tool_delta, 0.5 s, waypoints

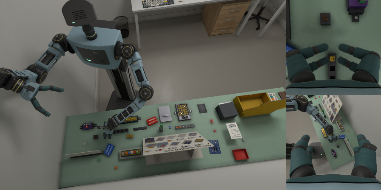R -475 655 310, 63 76 -16, -29 4 -96, 112, tips 19 -66 131, 19 66 131, -19 66 131, -19 -66 131. L -365 1198 294, -48 87 -5, -10 0 99, 20, tips 19 18 109, 19 -18 109, -19 -18 109, -19 18 109. Base. Camera 2055, -6 89 45, 100 6 0

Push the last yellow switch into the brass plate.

R500500500500500500500 L491495508501500498501t500500500i500501500m500500500r500500500
